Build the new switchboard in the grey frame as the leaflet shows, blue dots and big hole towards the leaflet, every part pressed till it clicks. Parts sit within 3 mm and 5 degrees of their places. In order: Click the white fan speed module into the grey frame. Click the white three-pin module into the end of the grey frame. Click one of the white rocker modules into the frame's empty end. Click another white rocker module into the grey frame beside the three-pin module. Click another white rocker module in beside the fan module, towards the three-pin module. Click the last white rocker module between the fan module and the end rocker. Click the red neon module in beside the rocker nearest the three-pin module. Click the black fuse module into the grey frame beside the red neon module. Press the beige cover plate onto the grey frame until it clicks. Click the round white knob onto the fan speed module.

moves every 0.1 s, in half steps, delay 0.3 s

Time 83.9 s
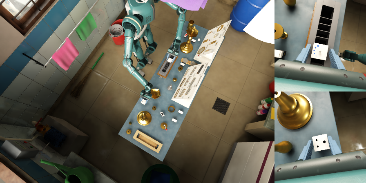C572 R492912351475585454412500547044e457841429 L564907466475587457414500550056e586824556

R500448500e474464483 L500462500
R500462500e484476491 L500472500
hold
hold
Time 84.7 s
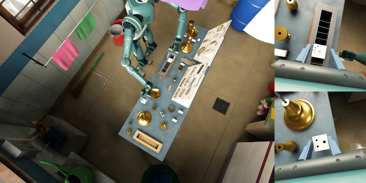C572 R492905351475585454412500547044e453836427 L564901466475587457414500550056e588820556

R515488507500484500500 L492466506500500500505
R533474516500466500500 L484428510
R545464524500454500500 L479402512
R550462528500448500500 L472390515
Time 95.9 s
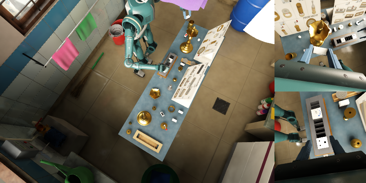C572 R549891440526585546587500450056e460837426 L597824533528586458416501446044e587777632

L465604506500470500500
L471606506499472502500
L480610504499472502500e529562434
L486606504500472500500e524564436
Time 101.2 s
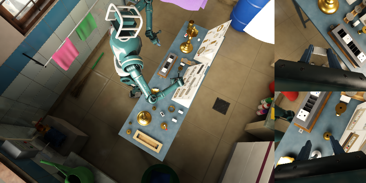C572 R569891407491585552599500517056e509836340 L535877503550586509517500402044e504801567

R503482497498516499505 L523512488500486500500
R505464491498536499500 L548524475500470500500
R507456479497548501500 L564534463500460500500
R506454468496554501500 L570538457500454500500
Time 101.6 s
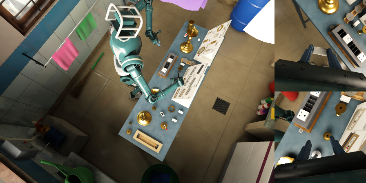C572 R569889407494585552599500512060e509836339 L537878502550586511522500402044e506802565

R507456458496556501500 L572538455500452500500e551542409
R505462451497556501500 L572536457501452498500e543536409
R505468445497556501500 L572538455501450498500
R506474441497556503500 L571538455498454499500
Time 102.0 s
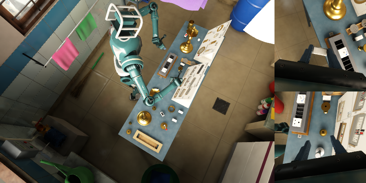C572 R570880402511587549597500478061e504829333 L550885494544586525549500413044e516809552

R504476439497556503500 L562532461498460499500
R502480438497556503500 L552526468501466498500
R502482438497556503500 L536518480501476498500
R503484436497558503500 L521510488499488497500
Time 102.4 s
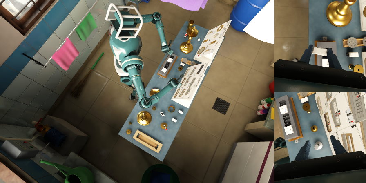C572 R572873388531588536575500434061e495812324 L568894484530586540579500439044e525820527

R502486434497558503500 L509504497498496499500
R500490433499558504500
R498494432499556504500 L500500500
R498500432499556504500
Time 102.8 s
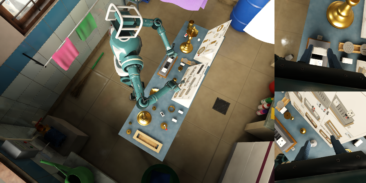C572 R572870375540589520545500411061e492802322 L573897480526586543586500449044e525823519

R497506434499558504500
R497512434501558504500
R497516436501556504500
R497520436501556504500
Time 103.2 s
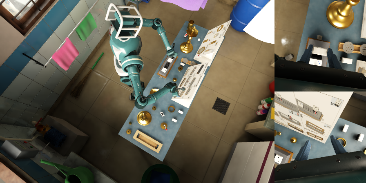C572 R572869360542591501503500400061e489794322 L573897480526587543586500449044e525823519

R496526440501558504500
R495532442501558504500
R494534446501556503500
R493536448501556503500
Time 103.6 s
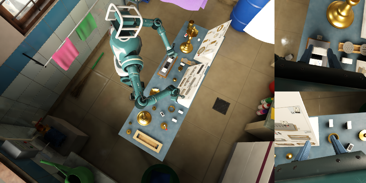C572 R572873346536592485460501408061e490795322 L573897480526587543586500449044e525823519

R495538450501556503500
R494540452503556503500
R494540452503556503500
R493538454504556501500
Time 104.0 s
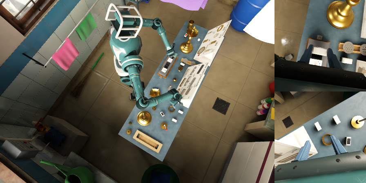C572 R570882333522593472422500438061e492805322 L573897480526587543586500449044e525823519

R493540454502556501500
R493540454502556501500
R495538455504556499500
R493538454504556499500
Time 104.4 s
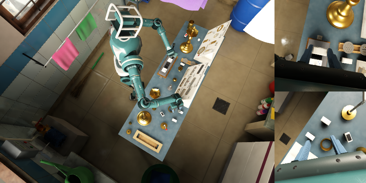C572 R569889323509595469404500472061e494813324 L573897480526587543586500449044e525823519

R493540456503556499500
R494540458503554499500
R497530463503544499500
R498522474502534501500
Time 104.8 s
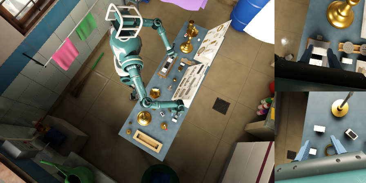C572 R568898313496596471401500515061e498822328 L573897480526587543586500449044e525823519

R500512487500518500500
hold
hold
hold
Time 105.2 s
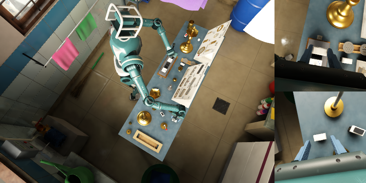C572 R567905306487596476411500545061e504830333 L573897480526587543586500449044e525823519

hold
hold
hold
L500502500
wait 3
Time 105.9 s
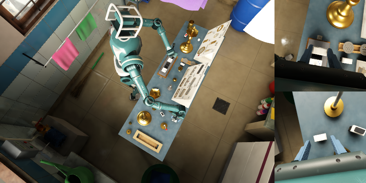C572 R567905306488596475411500545061e504830333 L573897480526587543586500449044e525823519

L499502504500498500500
L498506506
L499508504
L499510502
L500516500
L500522500
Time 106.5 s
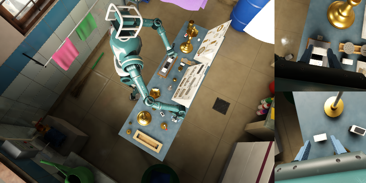C572 R567905306488596475411500545061e504830333 L573898481525587543587500450044e525823519

L500526500
L500528500
L500530500
L502530501
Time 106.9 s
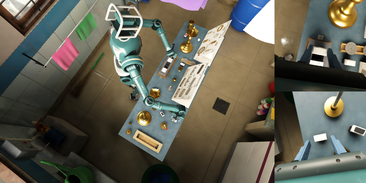C572 R567905306488596475411500545061e504830333 L572902481525587543587500450044e524826518

L502530501500500500500
L502524501
L499524502
R503502499 L499520502
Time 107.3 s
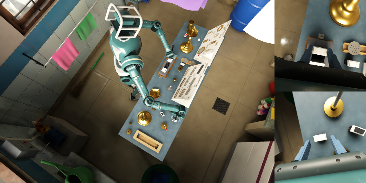C572 R567905306488596475411500545061e504830333 L572907481525586544587500450044e524828515

L499510502
L499500502
L500498500
hold
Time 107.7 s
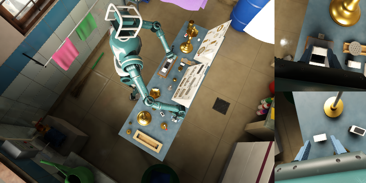C572 R567905306488596475411500545061e504830333 L572907481526585545587500450044e524828515

L500498500
hold
R500502500
R499512497
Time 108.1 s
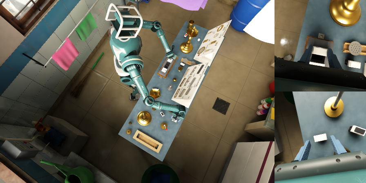C572 R567905306488596475411500545061e504830333 L572907481525586544587500450044e524828516

R498522493500502500500
R498530493
R499532497
R500526500
R500516500
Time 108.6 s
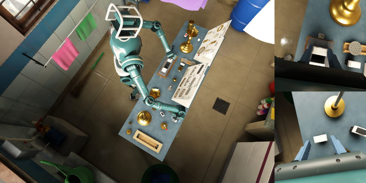C572 R567908305487596476411500546061e505832335 L572907481525586544587500450044e524828516

hold
hold
R498500499500500500479 L500498500500500500512
hold
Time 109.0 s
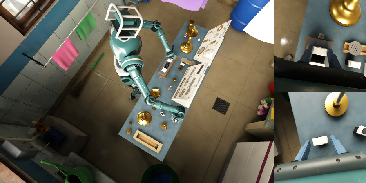C572 R567913305487596476411500546061e506834337 L572907481525586544587500450044e524828516

R500500500
hold
hold
hold
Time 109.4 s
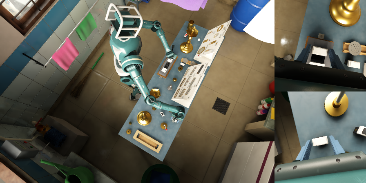C572 R567913305487596476411500546051e506834337 L572906481526586544587500450056e524828516

R500496500500500500494 L500496500
R500470500 L500478500
R500448500 L500464500
R500462500 L500472500
hold
